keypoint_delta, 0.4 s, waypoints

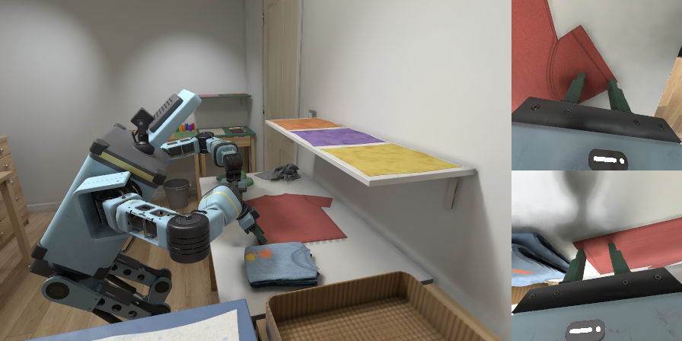R 15 571 923, 57 82 10, -18 0 98, 42. L -104 577 1199, 0 100 0, -100 0 10, 42. Base. Camera 598, 0 33 95, 100 1 0

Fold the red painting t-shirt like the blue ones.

R502505501 L500506500
